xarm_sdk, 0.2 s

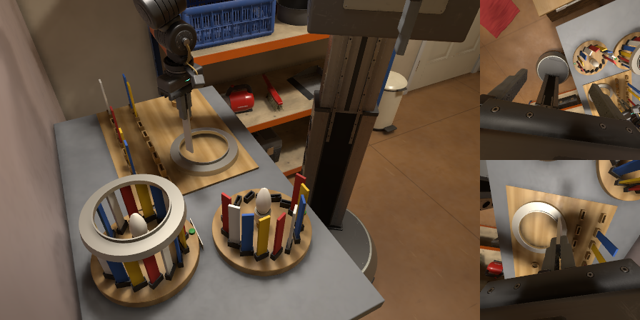R 236 -467 232, 0 0 -100, 85 -53 0, 5. L 457 -2 546, 0 0 -100, 0 -100 0, 110. Base. Camera 954 -221 759, -72 -10 -68, -14 99 0
right.set_servo_cartesian([235.8, -467.0, 231.5, 179.9, 0.0, 57.8])
right.set_gripper_position(39)
left.set_servo_cartesian([457.3, -1.7, 545.9, -179.9, 0.0, 0.1])
left.set_gripper_position(850)
base.move(0.0, 0.0, 0.0)

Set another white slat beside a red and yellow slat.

right.set_servo_cartesian([276.2, -410.0, 230.3, 180.0, 0.0, 63.8])
right.set_gripper_position(0)
left.set_servo_cartesian([457.3, -1.2, 545.9, -179.9, 0.0, 0.1])
